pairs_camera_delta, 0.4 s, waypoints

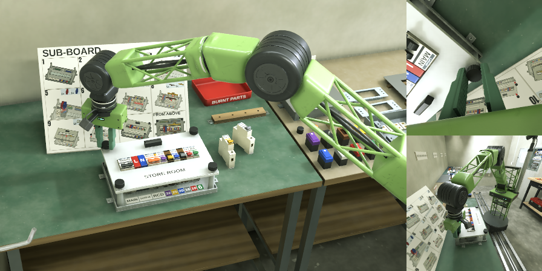R -266 32 1710, -5 79 61, -97 -19 16, 23. Base. Camera 1165, 5 -79 -61

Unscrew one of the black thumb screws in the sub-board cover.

position x=+1 y=-1 z=+1 rotation rx=+1.9 ry=-29.3 rz=-22.7 grip=-13 | base forward=+0 left=+0 turn_left=+0.0
